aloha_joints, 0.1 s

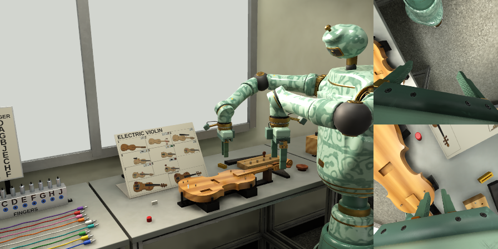R joints 101 37 -117 87 -106 80 14, 521 -232 148, -1 0 -100, 17 -99 0, 27. L joints 101 55 -91 126 131 -111 107, 380 220 270, 0 0 -100, 0 100 0, 110. Torso joints 370. Base. Camera 674 1399 684, 1 -97 -23, -100 -1 -3
[1.760, 0.965, -1.581, 2.190, 2.285, -1.944, 1.860, 1.00, 1.769, 0.644, -2.035, 1.510, -1.848, 1.396, 0.253, 0.25, 0.370, 0.000, 0.000, 0.000]

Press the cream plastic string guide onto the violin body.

[1.761, 0.963, -1.581, 2.190, 2.286, -1.944, 1.861, 1.00, 1.769, 0.645, -2.035, 1.510, -1.847, 1.396, 0.252, 0.25, 0.370, 0.024, 0.001, 0.027]
